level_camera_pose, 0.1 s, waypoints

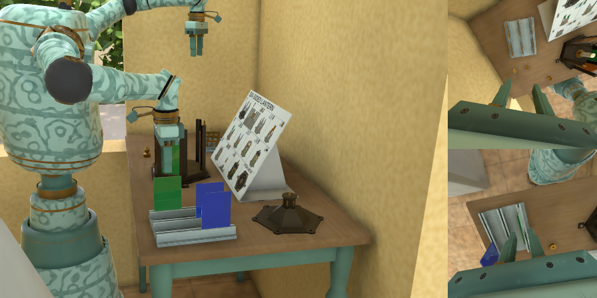R -141 403 1150, 0 100 1, -27 -1 96, 24. L -104 175 1856, 0 100 0, -40 -1 -91, 43. Base. Camera 1336, 1 29 96, 100 -2 0
R465601538500600501473499596024 L474544714500600500460499409043 B500500500

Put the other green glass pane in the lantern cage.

R465610537500600501473499596024 B500501500
